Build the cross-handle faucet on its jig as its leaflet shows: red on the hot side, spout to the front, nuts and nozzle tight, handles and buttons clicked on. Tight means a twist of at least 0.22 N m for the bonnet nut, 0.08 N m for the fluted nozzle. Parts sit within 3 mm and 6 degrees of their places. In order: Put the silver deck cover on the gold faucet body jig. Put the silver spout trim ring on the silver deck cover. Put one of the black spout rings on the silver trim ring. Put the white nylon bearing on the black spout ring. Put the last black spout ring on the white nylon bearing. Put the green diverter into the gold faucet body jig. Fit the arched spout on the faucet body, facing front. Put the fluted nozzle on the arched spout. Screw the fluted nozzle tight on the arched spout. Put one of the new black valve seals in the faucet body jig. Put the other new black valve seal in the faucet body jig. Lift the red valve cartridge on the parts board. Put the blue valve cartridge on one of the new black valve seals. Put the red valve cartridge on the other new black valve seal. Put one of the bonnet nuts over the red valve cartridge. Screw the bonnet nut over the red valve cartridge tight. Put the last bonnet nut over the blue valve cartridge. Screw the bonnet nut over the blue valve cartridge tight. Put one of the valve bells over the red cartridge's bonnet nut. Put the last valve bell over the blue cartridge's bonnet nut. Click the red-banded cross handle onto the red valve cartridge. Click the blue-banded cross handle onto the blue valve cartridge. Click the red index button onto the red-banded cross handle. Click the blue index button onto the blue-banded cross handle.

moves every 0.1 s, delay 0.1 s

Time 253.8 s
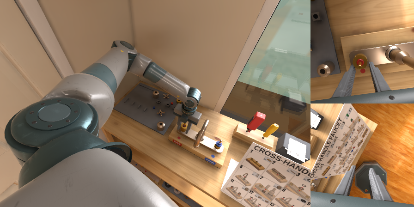C548 R622603250500600500478501402040e648536168 L541679363499600500584501446041e467574384 E547548

L507499522
L488499497
L478499476
L482498470
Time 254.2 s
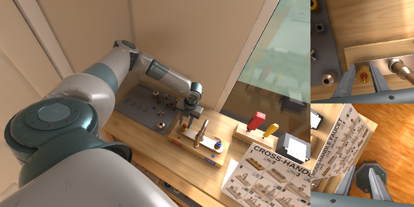C548 R622603250500600500478500402040e647536168 L543679369500600500584500446041e468574383 E547548

L491499483
L502499500
L507500509
hold
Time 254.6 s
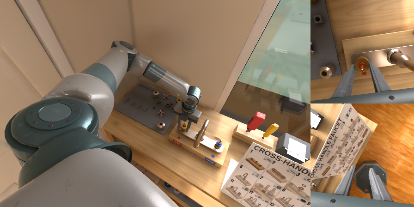C548 R622603250500600501478501402040e648536168 L542679365500600500584500446040e467574384 E547548

hold
hold
L499498499
hold
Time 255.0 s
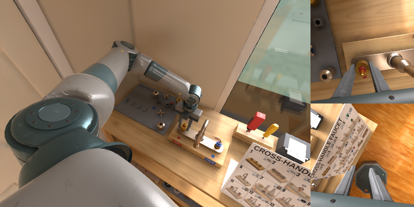C548 R622603250500600500478500402040e647536168 L542679366500600500584500446040e468574383 E547548

L498499497
L491499486e499499500
L485499476e495499500
L495499486
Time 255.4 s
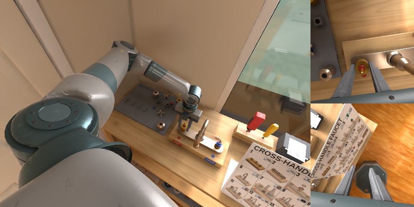C548 R622603250500600500478500402040e647536168 L541679364500600500584500446040e467574383 E547548

L511499507
L522499530
L522499539
L507499522
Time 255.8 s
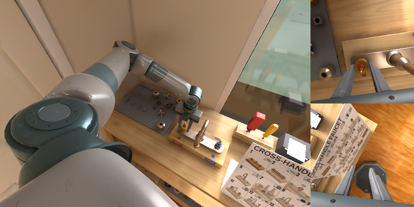C548 R622603250500600500478501402040e648537169 L544680367499600500584500446041e469574384 E547548

L488499496
L475499470
L476499460
L491499477
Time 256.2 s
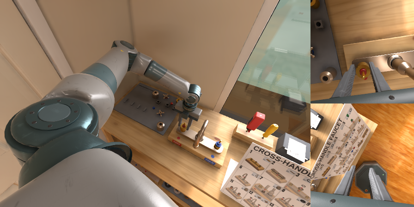C548 R622603250500600500478500402040e647537168 L541680365500600500584500446041e467574383 E547548

L511499503
L524499528e521497500
L522500538e518496500
L507499522e504496501
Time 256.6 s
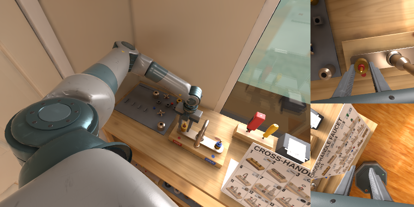C548 R622603250500600500478501402040e648537169 L544680366499600500584500446041e469575383 E547548

L488498497e490498501
L476498473e484500501
L478498464
L492499479
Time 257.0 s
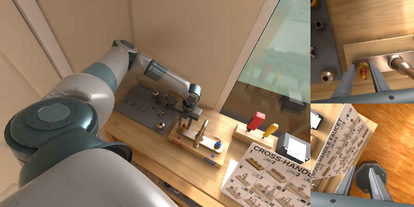C548 R622603249500600500478500402040e647536168 L541679366500600500584500446041e467573383 E547548

L509499501
L520500523
L519500532
L505499518
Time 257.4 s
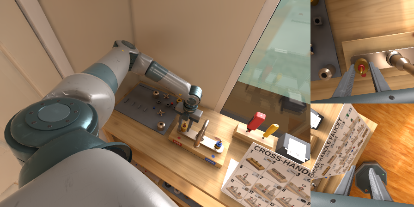C548 R622603250500600501478501402040e648536169 L543679365500600500584500446041e469574384 E547548

L489499496
L479499475
L480499467
L493499481
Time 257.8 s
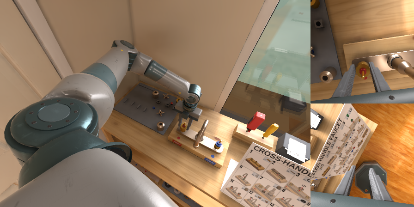C548 R622603250500600500478500402040e647536168 L542679367500600500584500446041e467574383 E547548

L509499502
L520499523e517496500
L518499532
L505499518
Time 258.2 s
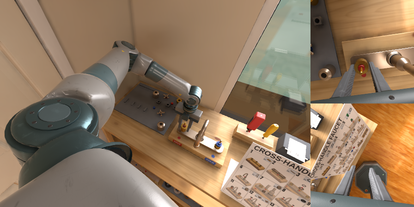C548 R622603250500600500478501402040e648536168 L543680366500600500584500446041e469574383 E547548

L490498497
L479499476
L480498467
L492499480
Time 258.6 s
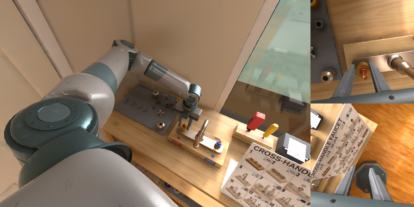C548 R622603250500600500478500402040e647536168 L541679366500600500584500446040e467573383 E547548

L509500501
L520499523
L519500532
L506499519
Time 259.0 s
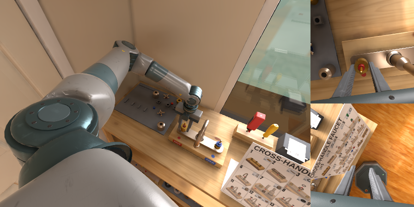C548 R622603250500600500478501402040e648536168 L543679366499600500584501446040e469574384 E547548

L490499498
L479499476
L479499467
L490499481e499500500
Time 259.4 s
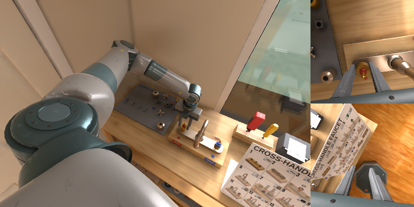C548 R622603250500600500478500402040e647536168 L541679366500600500584500446041e467574383 E547548

L503499502500497500500e507499500
L511499514500481500500e508499500
L509500512500465500500
L504500505500466500500
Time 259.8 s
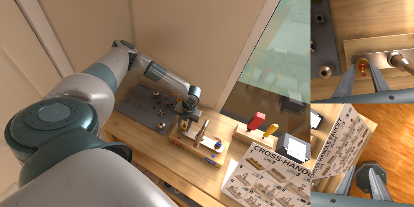C548 R622603250500600500478501402040e647536168 L542679365500600500588500453040e468574384 E547548

hold
L499498499500490499500
L498498499500497499486
L499499499
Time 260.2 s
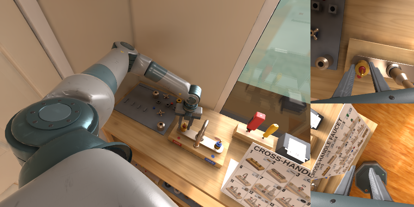C548 R622603250500600500478500402040e647536168 L542680366500600500597500476040e467575383 E547548

L499499500500500500500
hold
L499499499500501500500
L499499499500508500500
L499499499500516500500
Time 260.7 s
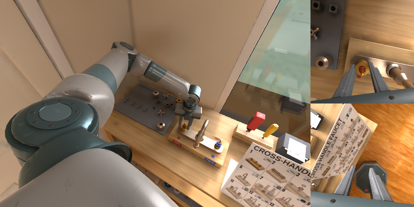C548 R622603250500600500478500402040e647536168 L542679366500600500597500477038e467575383 E547548

L499499499500523500500
L499499499500526500500
L499499500500527500500
L499499500500527500500
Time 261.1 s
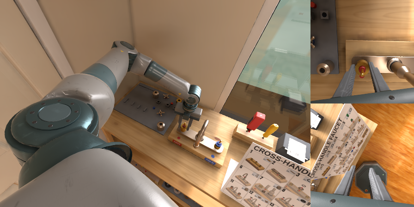C548 R622603250500600500478500402040e647536168 L542679366500600500590500457038e467574383 E547548

L500499500500527500500
L499499500500525500500
L499499499500518500500
hold
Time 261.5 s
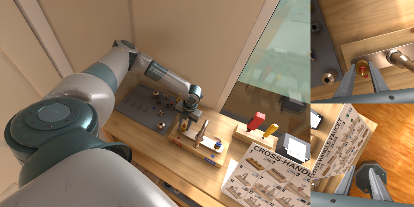C548 R622603250500600500478500402040e647536168 L542679366500600499576500435037e468574384 E547548

L499499499500507500500
hold
hold
hold
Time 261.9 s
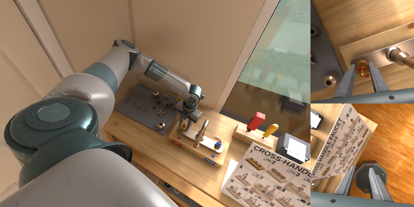C548 R622603250500600500478500402040e647536168 L542679366500600499572500431037e468573384 E547548

L499499499500502500514
L499499499500502500503
hold
hold
hold
